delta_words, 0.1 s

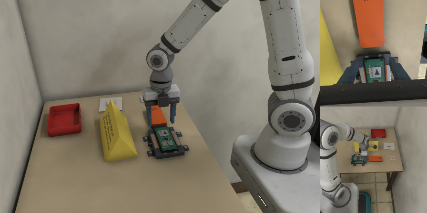R -1 506 782, 0 100 0, 98 0 21, 66. Base. Camera 558, 0 50 87, 100 1 0

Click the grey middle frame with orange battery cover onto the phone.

R left 10 up 1 away 49 tipaway 0 B500500500
